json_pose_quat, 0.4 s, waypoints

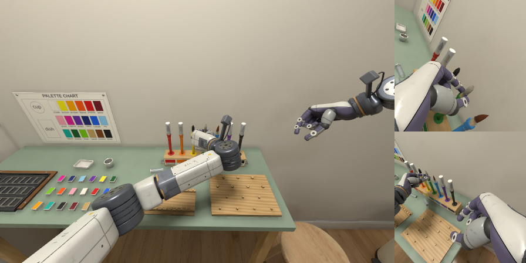R 585 -333 262, -25 57 -79, 95 31 -8, 13, tips 15 27 125, 15 67 126, 6 43 74, -10 40 66, -21 39 59. L 723 -25 177, 92 -20 -33, -21 -98 0, 2, tips 16 -34 124, 16 -58 126, 7 -44 65, -10 -42 58, -22 -41 53. Base. Camera 139 1 557, 84 1 -55, 1 -100 0
{"right": {"position": [0.585, -0.333, 0.262], "rotation": [0.286, -0.567, -0.755, -0.159], "gripper": 0.013, "thumb": [0.015, 0.027, 0.125], "index": [0.015, 0.067, 0.126], "middle": [0.006, 0.043, 0.074], "ring": [-0.010, 0.040, 0.066], "little": [-0.021, 0.039, 0.059]}, "left": {"position": [0.723, -0.025, 0.177], "rotation": [0.060, 0.812, -0.087, 0.575], "gripper": 0.002, "thumb": [0.016, -0.034, 0.124], "index": [0.016, -0.058, 0.126], "middle": [0.007, -0.044, 0.065], "ring": [-0.010, -0.042, 0.058], "little": [-0.022, -0.041, 0.053]}, "base": [0.000, 0.000, 0.000]}

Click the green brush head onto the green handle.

{"right": {"rotation": [0.283, -0.570, -0.756, -0.154], "gripper": 0.014, "middle": [0.006, 0.044, 0.073], "little": [-0.021, 0.039, 0.058]}, "left": {"position": [0.723, -0.025, 0.171], "rotation": [0.046, 0.812, -0.097, 0.574], "gripper": 0.000, "thumb": [0.016, -0.044, 0.121], "index": [0.017, -0.049, 0.123], "ring": [-0.010, -0.043, 0.057], "little": [-0.021, -0.040, 0.053]}, "base": [-0.001, 0.000, 0.000]}
